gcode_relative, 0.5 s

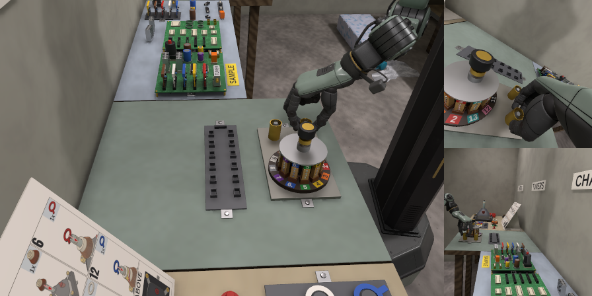R 328 265 50, 2 0 -100, 98 -17 2, 23, tips 18 35 148, 31 77 150, 8 76 150, -13 51 67. Camera 454 967 572, 9 -74 -66, -99 -12 1

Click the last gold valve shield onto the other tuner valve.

G91 G1 X-0.7 Y0.1 Z15.0 A0.1 B0.8 C0.0 S27.3
M100 (thumb) 0.2 -3.0 0.2
M100 (index) 0.2 2.0 0.2
M100 (middle) 0.0 3.2 0.3
M100 (ring) 0.0 -0.5 1.0
